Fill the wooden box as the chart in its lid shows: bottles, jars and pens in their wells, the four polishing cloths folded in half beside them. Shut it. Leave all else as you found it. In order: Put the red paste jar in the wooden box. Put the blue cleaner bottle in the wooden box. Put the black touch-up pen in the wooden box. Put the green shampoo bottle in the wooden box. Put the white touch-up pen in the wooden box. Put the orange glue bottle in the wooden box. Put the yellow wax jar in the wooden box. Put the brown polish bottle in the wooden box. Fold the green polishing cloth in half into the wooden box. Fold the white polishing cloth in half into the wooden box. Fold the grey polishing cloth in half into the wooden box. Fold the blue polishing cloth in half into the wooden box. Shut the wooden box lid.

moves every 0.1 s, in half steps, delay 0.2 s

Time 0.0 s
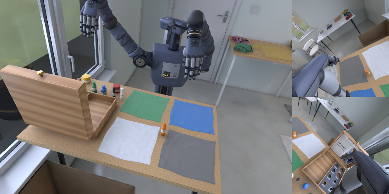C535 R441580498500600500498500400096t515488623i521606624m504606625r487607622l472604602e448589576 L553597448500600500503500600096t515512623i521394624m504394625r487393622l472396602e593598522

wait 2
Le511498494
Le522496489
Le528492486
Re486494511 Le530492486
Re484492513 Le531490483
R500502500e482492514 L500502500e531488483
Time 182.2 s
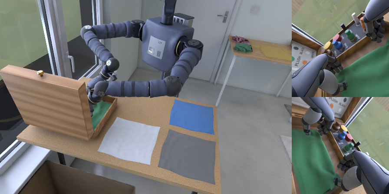C535 R441669483500600500407500463026t515526624i521568626m504567625r487568621l472569609e418602556 L436669441499600495599500483034t515478624i521428625m504429625r487428622l472426609e538614442

R512456487500494500500t500496500i500504500m500504500r500504500l500505500 L520454496500494500500t500505500i500495500m500495500r500495500l500495500
R520470478500488500500t500488500i500512500m500513500r500511500l500513500 L538468488500486500500t500513500i500487500m500487500r500488500l500487500
R527484470500480500500t500480500i500520500m500520500r501516501l500520499 L554486485502478500500t500518500i500483500m500482500r500483500l500484499
R530494465500476500500t500481500i500518500m500518500r501514501l500517498 L564494483502474500500i500487500r500486500
R531498463500474500500t500488500r500512500 L568498482502474500500
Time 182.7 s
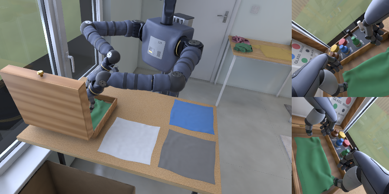C535 R445659480500600500410500456042t515519624i521576626m504576626r487576622l472579610e419596554 L441659440499600495600500491051t515486624i521419625m504420626r487420622l472416610e547608438

R531500463500476500500e514496477 L570500482502474500500l500498499
R531500463500476500500e516494476 L570500482502474500500
R531500463500476500500 L570500482502476500500e567490490
R533500463500476500500 L570500484502476500500l501501500e568490494
R531498461498476500500 L570498484502474500500l501502501e565492497
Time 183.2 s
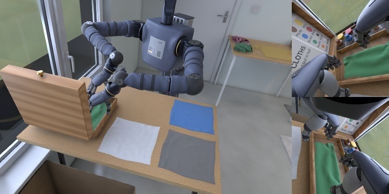C535 R453659470500600500423500436072t515503624i521590626m504590625r487590622l472592608e423596548 L460659435500600496599501515072t515497624i521410625m504410625r487409622l472408608e566606433

R531502463498476498500 L570502484502474500500e563496499
R531500463500474498500 L570500482502476500500l500500501
R531498463500476500500 L570498482502476500500l500499500
R533500463498476500500 L570500482502474500500
R531500463498476500500 L570500482502474500500
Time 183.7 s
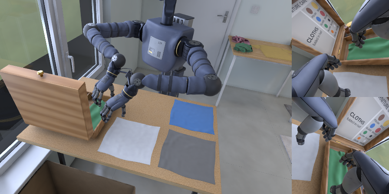C535 R462659458500600501442500419072t515503624i521590626m504590625r487590622l472592608e428596542 L481659430500600498591501540072t515497624i521410625m504410625r487409622l473409609e584605434

R529500463500476500500 L566502483502476500500
R527504462500476500500 L562506483502476500500
R521510461498478500500 L558510482502474500500
R515514462498480500500e517508482 L552514483500472500500
R510518461498480500500e517510482 L548518484500472500500
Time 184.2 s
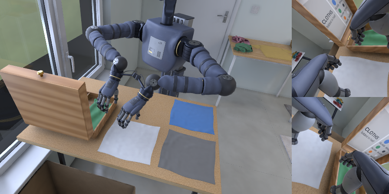C535 R470660449500600500460500408072t515503624i521590626m504590625r487590622l472592608e433599536 L497660426500600500580501559072t515497624i521410625m504410625r487409622l473408608e599606437

R508520460498482498500e517514482 L544520485500472500500
R506522460498482498500 L542522483498470500500
R506520460498482500500 L542522483498470500500
R509520462498482500500 L544520485500472500500
R509520462496482501500e523532483 L542522485500472500500
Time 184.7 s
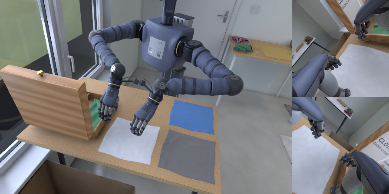C535 R472665436500600499479499402072t515503624i521590626m504590625r487590622l472592608e438603530 L511665420499600499559502581072t515497624i521410625m504410625r487409622l473408608e607607440

R507526464496482501500e523546485 L538526486498474500500
R504532471498484500500e524550487 L533532489498478500500
R503540483e518550496 L521540492500486498500
R500542492e513542502 L507544496
R500536498e508526500 L500536500500500500500
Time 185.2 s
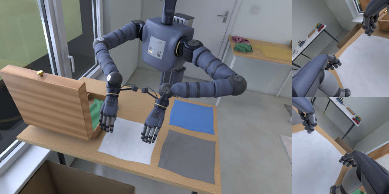C535 R474672428500600498493498400072t515503624i521590626m504590625r487590622l472592608e444614527 L520672417499600498541503591072t515497624i521410625m504410625r487409622l473408608e610608442

R500524500 L500524500
R500512502 L500510502
L500504502
R500500500500498500500
hold
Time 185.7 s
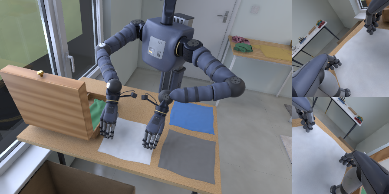C535 R474679428500600498493498400072t515503624i521590626m504590625r487590622l472592608e446618527 L520679417499600498540502591072t515497624i521410625m504410625r487409622l473408608e610610442

hold
hold
R500502502 L500500500
R500506502 L500504500
R498508500
R500508500 L500504500
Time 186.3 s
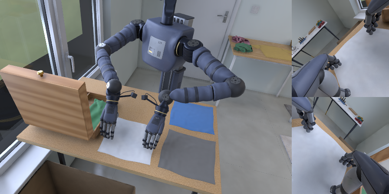C535 R474680428500600498494498400072t515503624i521590626m504590625r487590622l472592608e446619527 L520680417499600498540502591072t515497624i521410625m504410625r487409622l473408608e610610442

R500506500
R500506500 L500502502
R500506500 L498502502
R500506500 L498504500
R500506500 L500506500
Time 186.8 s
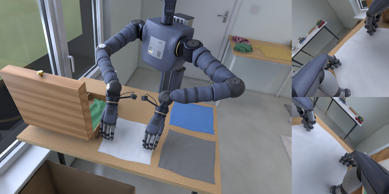C535 R474682428500600498494498400072t515503624i521590626m504590625r487590622l472592608e446620527 L521680417499600498540502591072t515497624i521410625m504410625r487409622l473408608e609610442

R500508500 L500506500
L500506500
Rt500501500 L500506498
L500506498
Rt500503501i500498500m500498500r500498500l500498501 L500506500t500497500i500501500r500503500l500502501
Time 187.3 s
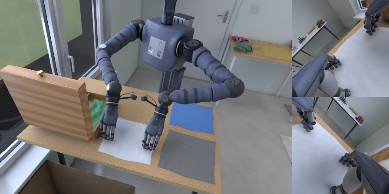C535 R474682428500600498494498400072t515503624i521590626m504590625r487590622l472592608e447620527 L520682417499600498540502591072t515497624i521410625m504410625r487409622l473408608e609611442

R498508500t501506501i500500499m500499500r500495500l500496501 Lt500492501i500503501m500501500r500507500l500506501
Rt501512500i500497500m500497499 Lt500495501i500504500m500503500r500503500l500503501
R498510500t501520499i500494500m500496499 Lt501491501m500502500r500504500l500503500
Rt500499500i500497500m500497500r500498500l500498500 Lt501484500i500506500m500503500
Rt501500500i500501500m500500501r500497500l500496500 Lt502475498i500510500m500505499l500502500
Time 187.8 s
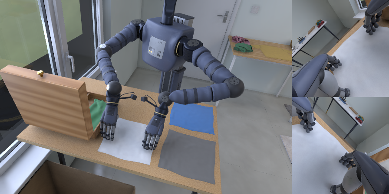C535 R474682428500600498494498400067t515505625i521588626m504588625r487586622l472588609e447620527 L520682417499600498540502591068t514495624i521413626m504412625r487414622l473412609e609611442

Rt501506500i500498500m500498500r500495500l500495500 Lt501502500i500504500m500505500r500503500l500502500
R500510498498500500500t500503500m500497500r500497500l500498500 Lt501503500m500501500r500503500l500503500
R500508498t500505500i500496500m500495500r500497500l500498500 Lt500502500i501500500m500503500r500504500l500503500
Ri500496500m500495500 Lt500497500i500503500m500501500r500506500l500506500
Ri500495500m500495500r500496500l500496500 L502506500498500500500t501490499i500506500m500502500
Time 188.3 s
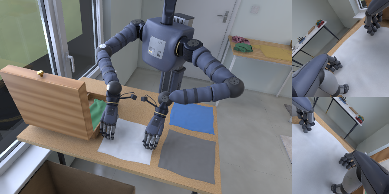C535 R474682428500600498494498400061t514507624i521583626m504584625r487581622l472583609e447620527 L520682417499600498540502591053t515486624i521420625m504416625r487418622l473417609e609611441

Ri500495500m500496500 Lt501482498i499510499m500504500r500504500
R498508498t501510500i500495500m500495500r500496500l500496500 Lt502478496i500511498m500506499r500503500l500502500
Rt501506500i500498500m500499500r500495500l500496500 Lt501480496i500511498m500507499r500504500l500504500
Rt501512499i500496499m500498499l500496500 L500504498t501489497i500508499m500507499r500506500l500507500
Rt501503500i500498500m500499500r500495500l500495500 L500504500t500498500i500504500r500507500l500507500
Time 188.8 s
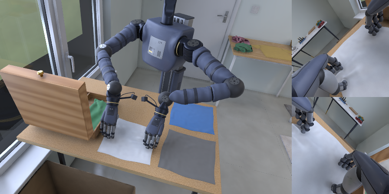C535 R474682428500600498494498400053t514508624i521577626m504576625r488576622l472578609e447620527 L520682417499600497540503591025t516468622i521432624m504422625r487425622l473423609e609611442

R498506498t501510500i500495500m500497500r500496500l500496500 L500506500t499503501m500505500r500506500l500506500
Rt500502500i500498500r500498500 Lt499505502r500505500l500504500
R500506498496500501500t500502500i500495500m500496500r500497500l501497500 L500506500t499503502l500503500
Ri500496500m500496500 L500508500t500500501i500501500m500503500
Ri500495500m500496500r500496500l500496500 Lt500497499i500502500m500504500r500502500l500502500
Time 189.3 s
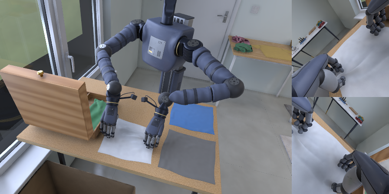C535 R474682428500600498494498400047t515510624i521572625m504573625r488570622l472572609e446620527 L520683417498600497540504591016t516464622i521438624m504428624r487434622l472432609e609611442

Ri500496500m500496500 Lt501492497i500505499m500505499l500502500
Ri500495500m500496500r500496500l500496500 Lt501490497i500506499m500505499r500502500
Rm500496500 Lt501491497m500505499
Ri500496500m500496500r500496500l500496500 Lt501494498i500505499m500505500r500502500l500502500
Rm500496500 Lt500496499i500505499r500502500l500503500
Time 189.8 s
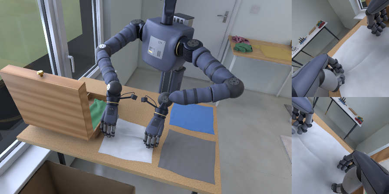C535 R474682428500600497494497400041t514509624i521564625m504567625r488565622l472567609e446620527 L520683417498600497540504591004t516456619i521442623m504432624r487437622l472435609e609611442

Rt501508500m499500500r500496500l500496500 L502510502500500500500m500503500r500502500
Rt501516499i500495498m500499499r500496500l500496500 Lt500496499i499505499m500503500r500503500l500502500
Rt501512500i501500500m500498500r500501500l500501500 Lt500497499m500503500l500502500
Ri500497500r500497500l500497500 Lt500498500r500502500l500502500
Rt501514498i500493499m500495500r500496500l500496500 L502510502t500500501i500504499r500502500l500502500
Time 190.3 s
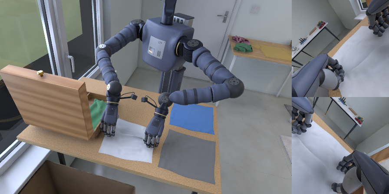C535 R474682428500600497494497400030t514516624i521559624m504563624r488559622l472561609e446620527 L520683417498600496540505591000t516453619i521443624m504437624r487440622l472438609e609612442

Rt502523495i499487496m500493498r500494500l500494500 Lt500502502i500503500l500502500
Rt502523495i499489496m500493498r500495500l501495500 Lt500504502i500502500m500500501
Rt502515496i499492497m500494498r500495500l501495500 L502510502t500505502i500501500r500501500l500501500
Rt501507498i500494499m500496499r500495500l500495500 Lt500505502i500500501r500502500l500501500
Rt500504499i500494499m500497500r500495499l500496500 Lt500505502m500499501
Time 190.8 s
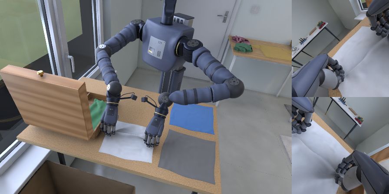C535 R474683428499600497494497400001t516536621i520550622m504554623r487553622l473555609e446621527 L520683417497600496540505591001t516457622i520444624m504439624r487443622l472441609e609612442

Rt500503500i500494500m500498501r500496499l500496500 Ll500501500
Rt500501500i500496500r500497500 Lr500501500l500502500
Rt500501501m500498501
R500502500t500503500i500496499m500498501 Lt500504501
R500500500t501509498i499494498m500496500 Li501499500
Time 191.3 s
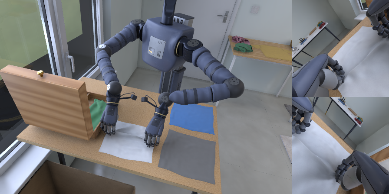C535 R474682428499600496494496400000t515534622i521547624m504551623r487547622l472549609e446620527 L520682417497600496540505591003t516459623i520444625m504438625r487445622l472443609e609611442

Rt501510497i499492497e499510506 Lt499505502
Rt501511497m501496499
Rt501511497 Li500499501
Rt501512497m500497499 Li500499501
Lr500501500
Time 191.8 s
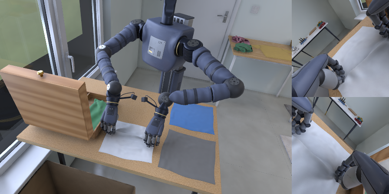C535 R474682428500600496494496400000t515534623i521546624m504547624r487547622l472549609e446622528 L520682417498600496540505591002t516459623i521444624m504438625r487445622l472444609e609611442

Rt501512496m500497499
Lm500500501
Rt501512496
Lt499505501l501501500
Li500499500
R500498500 L502508502
R500494500 L502504502
R500490498 L502496502502498498500
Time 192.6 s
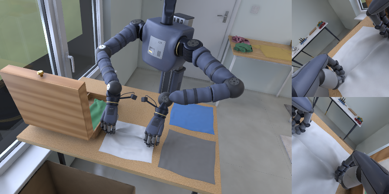C535 R474682428499600496494496400000t515534624i521546624m504545624r487547622l472549609e446621528 L520682417498600496540505591003t516460623i521445625m504439625r487446622l473444609e609611442

R500484498 L502490502
R500480500 L500482502502498500500
R500478502 L500476502502496500500
R500478502 L498476500t500506501i500494501m500496500r500493501l499493501
R500478500 L496480501500498500500t500515501i500484501m500488500r500485501l497483501
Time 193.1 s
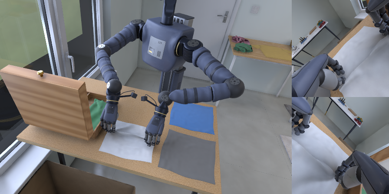C535 R474678428499600496494496400000t515535623i521546624m504545624r487547622l472549609e445619528 L521680417499600497539503592007t515463624i521444625m504438626r487446622l473445609e609610442

R500480500 L496486503t500520500i500484500m500485499r500482500l499478500
R500478500 L497490505i500485500m500488500l500487500
R500478500 L495492507m500494500r500491499l501491499
R500478500 L493494507r500493499l501495499
R500480500 L493496507
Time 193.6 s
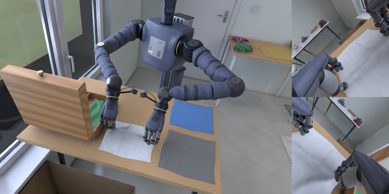C535 R474672428499600496494496400000t515535623i521546624m504545624r487547622l472549609e444617528 L520675417499600497537503593044t515483624i521425626m504423625r487427622l471423610e609610441

R500484500 L493496506
R500490500 L495498505
R500494500
R500496500
hold
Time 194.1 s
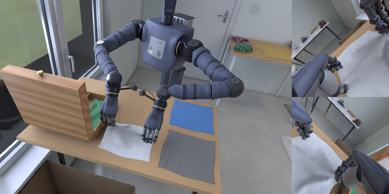C535 R474668428499600496494496400000t515535623i521546624m504545624r487547622l472549609e444615528 L518674419499600497537503593048t515485624i521422626m504422626r487421621l472419609e608610441

hold
hold
L498502500t500501500i500499500m500499500r500499500l500499500
R500500502 L496506501
L492514502i500499500
L490518502500502500500
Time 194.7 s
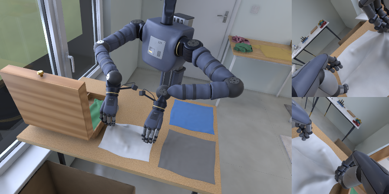C535 R474668428499600496494496400000t515535623i521546624m504545624r487547622l472549609e444615528 L518675419499600497537503593049t515485624i521422626m504421626r487421621l472418609e607610441

L490518502
L492516500500502500500
L494512499
L496508501
L498504502
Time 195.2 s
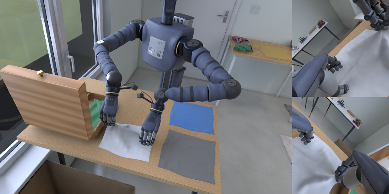C535 R474668428499600497494496400000t515535623i521546624m504545624r487547622l472549609e444615528 L516679419499600497539503592049t515485624i521421626m504421626r487420621l472418609e605612440

hold
hold
L500502500
L500504500
hold
L500502500
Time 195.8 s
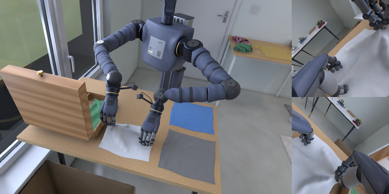C535 R474668428499600497494496400000t515535623i521546624m504545624r487547622l472549609e444615528 L515681419499600497539503592049t515485624i521421626m504421626r487420621l472418609e604613440

L500504500
hold
L500502500
L500502500
L500504500
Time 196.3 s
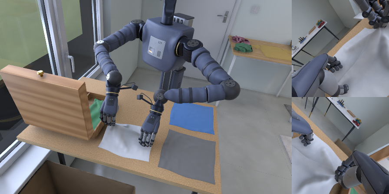C535 R474668428499600497494496400000t515535623i521546624m504545624r487547622l472549609e444615528 L515681419499600497539503592049t515485624i521421626m504421626r487420621l472418609e604613440

L498506500
L498506500
L500508500
Lt502500501
hold
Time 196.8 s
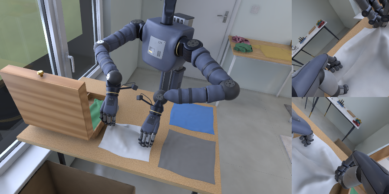C535 R474668428499600496494496400000t515535623i521546624m504545624r487547622l472549609e444615528 L515682419499600497539503592050t514486624i521421626m504421626r487420621l472418609e604613440

Lt501497500i500502499m500501499r500506500l500507500
L500506502t502493499i500504499m500502499
Lt501499500i500501500m500501500
L500506500t501495499i500502500m500501500r500502500
Lt501497500m500502500r500498500l500497500
Lt501496500m500501500r500501500l501501500
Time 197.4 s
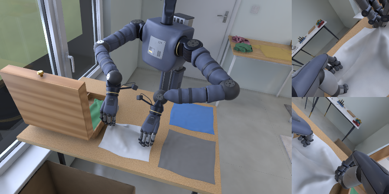C535 R474668428499600496494496400000t515535623i521546624m504545624r487547622l472549609e444615528 L515682420499600498539502592045t514484624i521425625m504423625r487425621l472423609e604613440

Lt502491500i500503500m500501500r500502500
L500508498t501497500i500500501l500503500
Lt502493500i500502500m500502500r500502500l500502500
Lt501498500i500499500m500500501l500501500
Lt502493499i500503499m500501500r500502500l500502500
L502506498t502488499i500504500m500502500
Li500505500
L500506498t501498500i500499500m500501500
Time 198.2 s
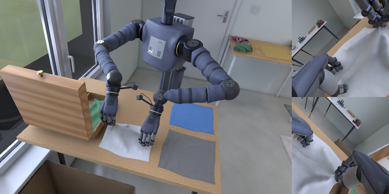C535 R474668428499600496494496400000t515535623i521546624m504545624r487547622l472549609e444615528 L515682420499600498539502592042t514483624i521428625m504425625r487429621l472428609e604613440

Lt501495500i500501500m500503500r500503500l500503500
L500508498t501500500i500500501m500501500r500501500l500501500
Lt501495500i500503500r500502500l500502500
Lt501499500i500499500
L500506500t501494500i500502500m500502500r500502500l500502500
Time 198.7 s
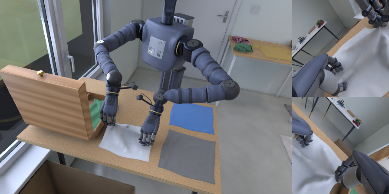C535 R474668428499600496494496400000t515535623i521546624m504545624r487547622l472549609e444615528 L515682419499600498539503592034t514478624i521431626m504428625r487432621l472430609e604613440

Lt501490498i500503499m500503499
Li500505499
Lt501499500i500501500m500500501
Lt501499500i500501500m500500501r500502500l500502500
Lt500504502i500498501m500499501r500500501l501500500
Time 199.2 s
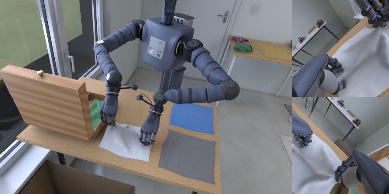C535 R474668428499600496494496400000t515535623i521546624m504545624r487547622l472549609e444615528 L515682419499600498539503592025t515472623i521434625m504430625r487434621l472432609e604613440

L502506500t501499501i500501500m500501500r500502500l500502500
Lt501494499i500504499m500502499r500502500l500502500
Lt501492498i500506499m500503499r500503500l500503500
Lt501492498m500503499
L500502498t500502501i500497501m500502501r500498500l500498500
Lt500503502i500498501m500499501r500501500l500501500
L500500500t500498500i500501500m500501500r500502500l500502500
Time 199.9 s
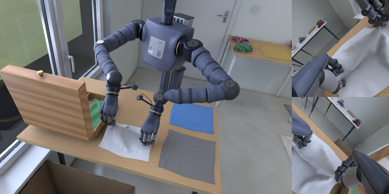C535 R474668428499600496494496400000t515535623i521546624m504545624r487547622l472549609e444615528 L515682419499600498539503592016t515467622i521439624m504433624r487437622l473435609e604613440

Lt501494499i500505499m500502499r500504500l500503500
Lt501493498i500505499m500503499l500503500
Lt499506502i500496501m500501501r500499500l500499500
Lt499509502i500494501r500495500l500495500
Li500494501r500495500
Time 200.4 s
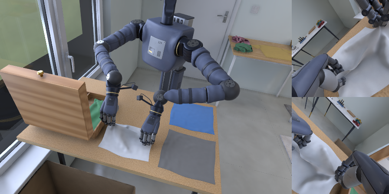C535 R474668428499600497494496400000t515535623i521546624m504545624r487547622l472549609e444615528 L515682419499600497539503592010t516463622i521441624m504435624r487440622l472438609e604613440

L500502502t499507501
Lt500506501
Lt500506501
hold
Lt500500501i500504500m500503500r500503500l500503500
Lt500496499i500503499m500502499r500506500l500506500
Lt501490498i500505499m500503499r500506500l500506500
